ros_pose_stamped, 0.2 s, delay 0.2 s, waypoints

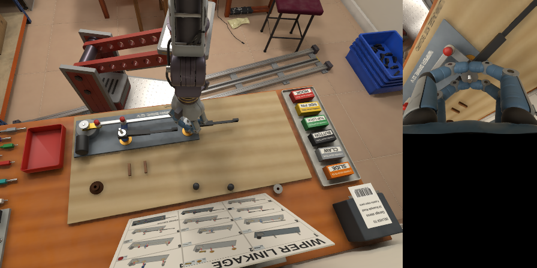R 356 -456 871, 0 0 -100, 87 -49 0, 0, tips 19 -8 129, 18 5 129, -18 6 129, -18 -6 130. Base. Camera 405 -814 1508, 0 46 -89, 99 11 5
pose: {position: {x: 0.3563, y: -0.4565, z: 0.8711}, orientation: {x: -0.863, y: -0.505, z: -0.001, w: 0.001}}
gripper: {position: 0.0000}
thumb: {thumb_x: 0.0186, thumb_y: -0.0076, thumb_z: 0.1289}
index: {index_x: 0.0184, index_y: 0.0054, index_z: 0.1294}
middle: {middle_x: -0.0184, middle_y: 0.0064, middle_z: 0.1292}
ring: {ring_x: -0.0184, ring_y: -0.0058, ring_z: 0.1297}
base: {forward: 0.0000, left: 0.0000, turn_left: 0.000}

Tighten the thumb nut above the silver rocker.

pose: {position: {x: 0.3566, y: -0.4555, z: 0.8718}, orientation: {x: -0.998, y: -0.069, z: -0.001, w: 0.000}}
thumb: {thumb_x: 0.0186, thumb_y: -0.0049, thumb_z: 0.1273}
index: {index_x: 0.0184, index_y: -0.0026, index_z: 0.1253}
middle: {middle_x: -0.0184, middle_y: -0.0025, middle_z: 0.1249}
ring: {ring_x: -0.0184, ring_y: 0.0032, ring_z: 0.1247}
base: {forward: -0.0001, left: -0.0004, turn_left: 0.001}
